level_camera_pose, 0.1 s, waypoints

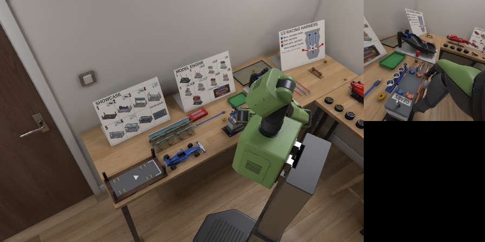R 370 1331 1110, -18 94 28, 86 1 51, 53, tips 16 1 125, 15 93 127, 6 45 62, -10 43 56. Base. Camera 1447, 0 77 64, 100 0 0
R593833527482594528586501551053t500500500i500500500m500500500r500500500 B500500500

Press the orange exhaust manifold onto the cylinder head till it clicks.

R593835528482594528586501551039t502540496i502464499
